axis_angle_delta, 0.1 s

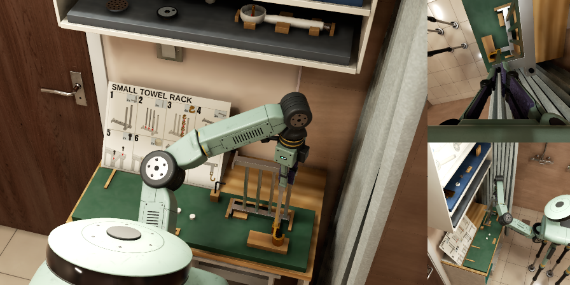R 664 -247 281, 0 0 -100, 96 -28 0, 8. Base. Camera -354 -265 1375, 71 15 -69, 22 -97 1

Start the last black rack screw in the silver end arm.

position: -0.2 0.3 -0.1; rotation: 0.00 0.00 -1.00 30.6; gripper: 0.0
base: 0.0 0.0 0.0
